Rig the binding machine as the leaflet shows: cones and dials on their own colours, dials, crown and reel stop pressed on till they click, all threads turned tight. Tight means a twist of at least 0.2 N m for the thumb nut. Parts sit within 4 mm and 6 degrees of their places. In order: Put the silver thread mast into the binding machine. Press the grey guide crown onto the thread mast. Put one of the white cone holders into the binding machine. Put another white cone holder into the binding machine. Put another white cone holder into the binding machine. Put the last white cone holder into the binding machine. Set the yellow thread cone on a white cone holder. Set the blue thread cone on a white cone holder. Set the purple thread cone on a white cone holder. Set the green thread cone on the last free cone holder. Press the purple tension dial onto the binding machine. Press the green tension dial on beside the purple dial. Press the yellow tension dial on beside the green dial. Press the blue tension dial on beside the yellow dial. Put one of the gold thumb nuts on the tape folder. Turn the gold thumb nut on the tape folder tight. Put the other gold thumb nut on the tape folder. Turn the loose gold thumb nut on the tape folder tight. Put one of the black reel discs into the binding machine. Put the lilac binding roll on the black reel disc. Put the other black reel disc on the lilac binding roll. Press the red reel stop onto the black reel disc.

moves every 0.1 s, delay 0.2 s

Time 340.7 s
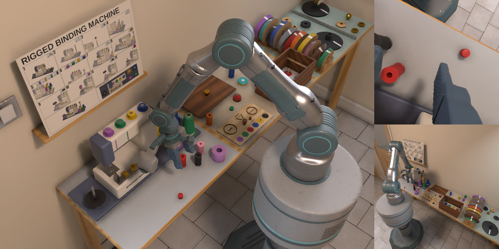C547 R498809485521597486447500415068e533667480

R551503540498499495500
R545502536499499495500
R533502527499499496500
R522501517
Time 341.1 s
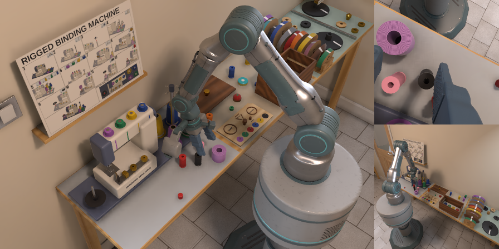C547 R519811501527595483448500415068e540664493

R511500508
R504499503501500499500
hold
hold
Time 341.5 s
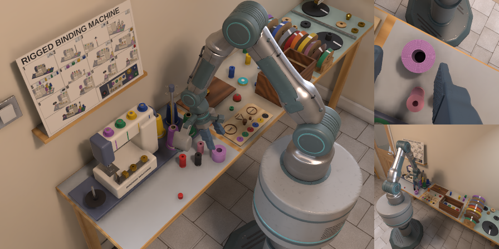C547 R526811507530594482448500414068e543664499

hold
hold
R503504499
R504509498
R507517496
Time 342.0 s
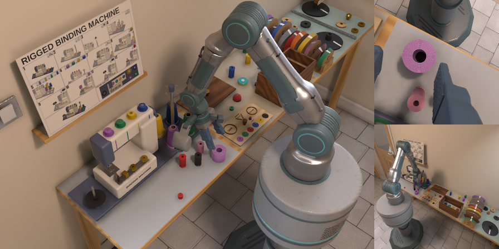C547 R527812508530594483448501415068e542665499

R508522495
R509524495
R509522495
R507518496
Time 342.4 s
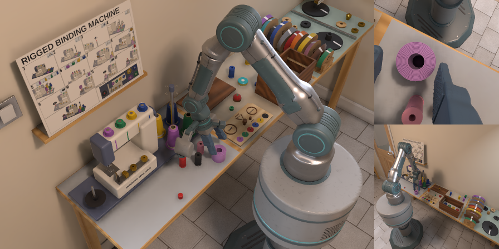C547 R529819506531594483448501414068e539669501

R506512497
R503506500
R503501501
hold
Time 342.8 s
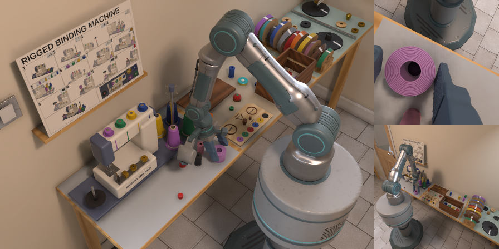C547 R531826505531594483448501414068e534674503

hold
R501499500500500500484
hold
hold
hold
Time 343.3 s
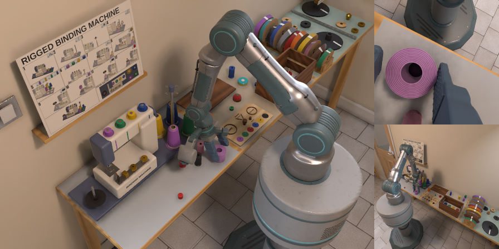C547 R531827505530594483448501414068e534674504

hold
hold
R501499500500500500494
hold
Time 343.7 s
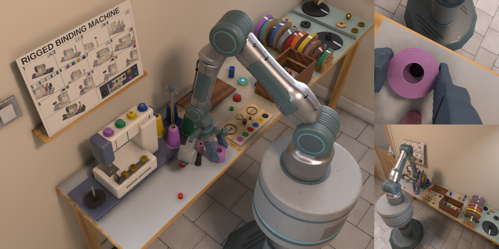C547 R531827505531594483448501414056e534674504

hold
R501492500
R500483499500499500500
R496470495501494500500
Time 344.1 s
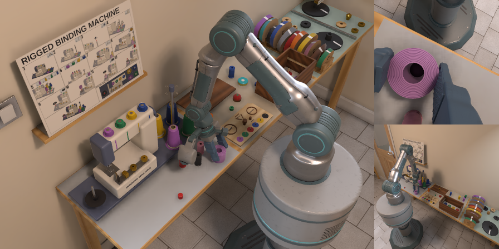C547 R531827505531594483448501414056e534674504

R489461489501489500500
R478457481501482499500
R468459476501475499500
R458467472500470499500
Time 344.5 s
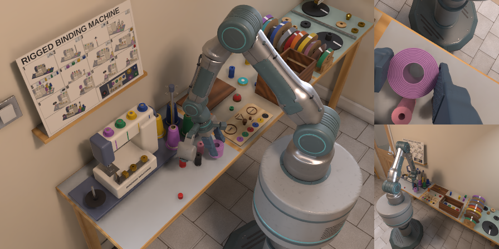C547 R526812501533594489461502408056e540664493

R452474470499468499500
R448480469499467499500
R447483468499466500500
R447485467499466500500
